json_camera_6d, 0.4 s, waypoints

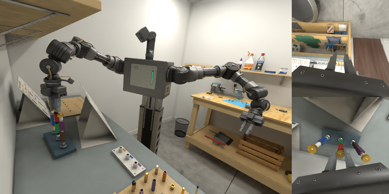R -449 59 653, -10 96 27, 95 18 -27, 24. L 598 212 798, -61 77 -18, 52 22 -83, 22. Base. Camera 1341, 9 -96 -28
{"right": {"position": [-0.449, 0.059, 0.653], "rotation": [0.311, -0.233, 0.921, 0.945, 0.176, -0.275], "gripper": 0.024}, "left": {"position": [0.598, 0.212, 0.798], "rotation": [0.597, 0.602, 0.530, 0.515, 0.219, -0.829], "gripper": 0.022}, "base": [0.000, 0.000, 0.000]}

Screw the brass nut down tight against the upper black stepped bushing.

{"right": {"position": [-0.449, 0.059, 0.653], "rotation": [0.664, -0.146, 0.733, 0.741, 0.255, -0.621], "gripper": 0.017}, "left": {"position": [0.597, 0.211, 0.798], "rotation": [0.597, 0.602, 0.530, 0.515, 0.218, -0.829], "gripper": 0.022}, "base": [0.000, 0.000, 0.000]}
